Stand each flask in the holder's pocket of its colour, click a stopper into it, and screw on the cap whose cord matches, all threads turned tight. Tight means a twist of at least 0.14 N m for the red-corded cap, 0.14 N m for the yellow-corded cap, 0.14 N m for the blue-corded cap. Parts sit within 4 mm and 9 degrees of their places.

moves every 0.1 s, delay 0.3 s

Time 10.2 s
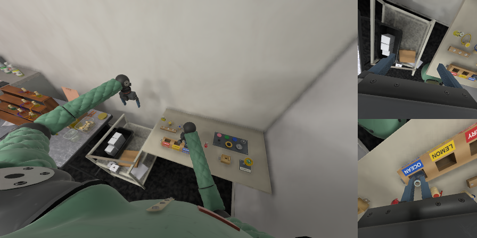C550 R516712367500600499418500558017e549686248 L405665428500600500598500478110e341610319

hold
R501500499501500500519
hold
hold
hold
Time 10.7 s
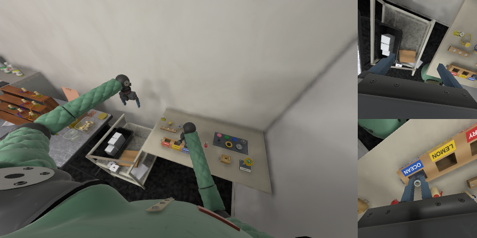C550 R516713367500600499418500558017e549686248 L405665428500600500598500478110e341610319

hold
hold
R501494499
R502486499500499500500
R511485500500496500500
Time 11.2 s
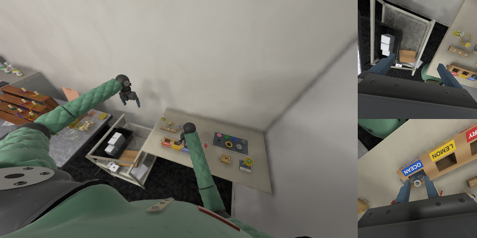C550 R516713367500600500418500558036e549686248 L405665428500600500598500478110e341610319

R524488502500492500506
R538491504500483500500
R549495505500474500500
R554499506500470500500e562494516
R555500507500470500500e564491515
